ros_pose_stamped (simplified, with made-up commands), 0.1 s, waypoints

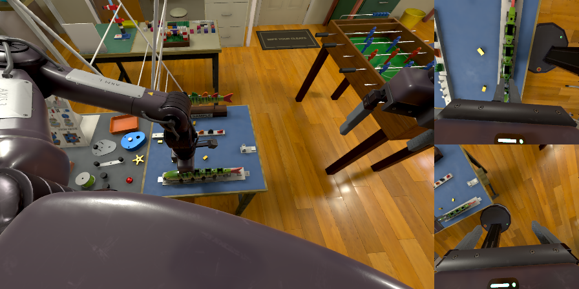R 386 -219 1229, 0 0 -100, 0 -100 0, 110. L 332 191 915, 0 0 -100, -93 -37 0, 8. Base. Head 18 59. Camera 120 20 1500, 49 16 -86, 30 -95 0
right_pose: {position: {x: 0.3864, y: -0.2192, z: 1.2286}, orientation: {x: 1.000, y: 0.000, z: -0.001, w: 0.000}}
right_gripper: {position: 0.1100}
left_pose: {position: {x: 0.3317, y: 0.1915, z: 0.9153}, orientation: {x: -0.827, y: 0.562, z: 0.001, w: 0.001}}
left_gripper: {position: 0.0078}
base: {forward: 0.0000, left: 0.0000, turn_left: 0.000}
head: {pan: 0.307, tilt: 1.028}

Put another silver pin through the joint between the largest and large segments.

right_pose: {position: {x: 0.3861, y: -0.2184, z: 1.2286}, orientation: {x: 1.000, y: 0.000, z: -0.001, w: 0.000}}
left_pose: {position: {x: 0.3317, y: 0.1921, z: 0.9108}, orientation: {x: -0.827, y: 0.562, z: 0.002, w: 0.000}}
left_gripper: {position: 0.0054}
head: {pan: 0.301, tilt: 1.027}
